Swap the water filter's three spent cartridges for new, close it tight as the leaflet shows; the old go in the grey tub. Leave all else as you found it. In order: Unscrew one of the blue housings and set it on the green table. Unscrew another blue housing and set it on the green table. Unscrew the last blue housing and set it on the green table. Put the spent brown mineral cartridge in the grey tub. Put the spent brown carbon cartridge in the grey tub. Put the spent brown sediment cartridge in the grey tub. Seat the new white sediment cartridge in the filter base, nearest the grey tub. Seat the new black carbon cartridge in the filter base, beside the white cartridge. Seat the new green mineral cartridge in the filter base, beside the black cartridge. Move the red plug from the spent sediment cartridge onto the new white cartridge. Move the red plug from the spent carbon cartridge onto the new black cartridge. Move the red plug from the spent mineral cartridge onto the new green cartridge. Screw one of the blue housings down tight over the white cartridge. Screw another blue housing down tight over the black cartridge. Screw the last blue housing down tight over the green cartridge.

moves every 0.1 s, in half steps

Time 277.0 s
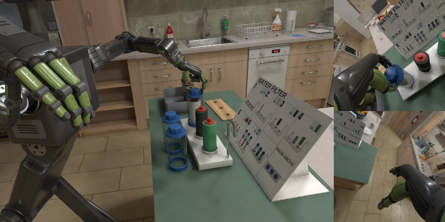C525 R455534328499600501598501480096t515488623i521606624m504606625r487607622l472604602e369524311 L522598509500600500400500491058t515490624i523417625m506417625r490459566l479461560e444546563

L503498503500402503500
L501502501500398503500
L501500501501396501500e589458442
L499500501500398503500
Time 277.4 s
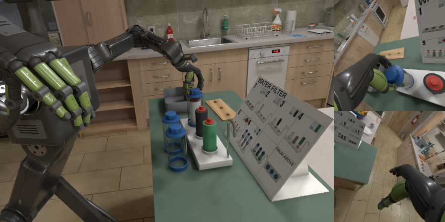C525 R455534327499600501598501480096t515488623i521606624m504606625r487607622l472604602e369524311 L522597509501600499427500432058t515490624i523417625m506417625r490459566l479461560e461538554

L499498501500398503500
L497500503501396504500e565484438
L497500500501396504500e555478439
L497498500500398503500e544472442
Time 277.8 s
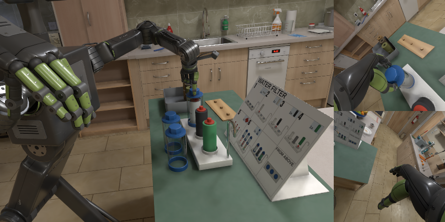C525 R455534327499600501598501480096t515488623i521606624m504606625r487607622l472604602e369524311 L522597509501600500505500400058t515490624i523417625m506417625r490459566l479461560e475534541

L497498500499410501500e530476456
L499496501499432501500
L497496503499460501500
L497500503500484500500
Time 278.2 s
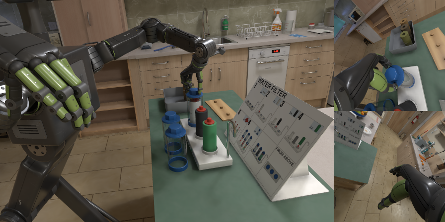C525 R455534327499600501598501480096t515488623i521606624m504606625r487607622l472604602e369524311 L522597509500600500553500415058t515490624i523417625m506417625r490459566l479461560e480531534

hold
L499498501
Lt500498500i500501500m501501500
Lt500495500i500505500m501505500
L499498501499502501500t500495500
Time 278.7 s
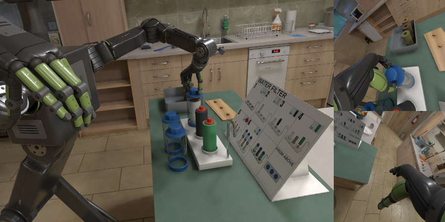C525 R455534327499600501598501481096t515488623i521606624m504606625r487607622l472604602e369524311 L522597509500600500556500417057t515489624i523417625m506417625r490459566l479461560e480532534

Lt500495500i500505500m500505500
L499498501t500496500i500505500m500505500
Lt500496500i500505500m500505500
L499498501500502500500t500501500i500505500m500505500
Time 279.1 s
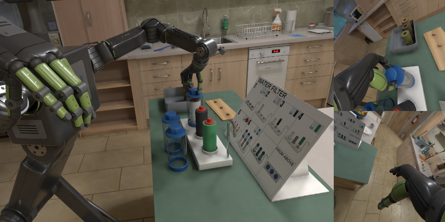C525 R455534327499600501598501480096t515488623i521606624m504606625r487607622l472604602e369524311 L522597509499600500555500416045t515484624i523424625m507424625r490459566l479461560e480532534

Li500505500m500505500
Lt501500500i501500500m500501500
L499498501499516499500t501485498i500506499m499507498r500500498l500499499
L499500501500538497500t502471493i499512497m499512495r500500497l501500497
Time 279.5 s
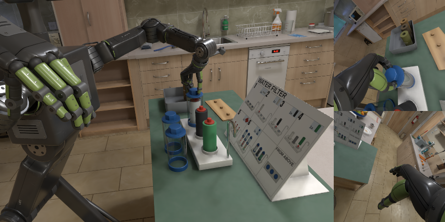C525 R455534327499600501598501481096t515488623i521606624m504606625r487607622l472604602e369524311 L522597510499600499550500413042t515484624i524427625m506427626r490459566l479461559e479531535

L499500501501564499500t503464489i498517495m499517493e482490518
L499498501500590500500r500500497l501499497
L499498501500604500500t502465489i498518495m500518494r500500497l501500497
L499498501501606499500e448502555
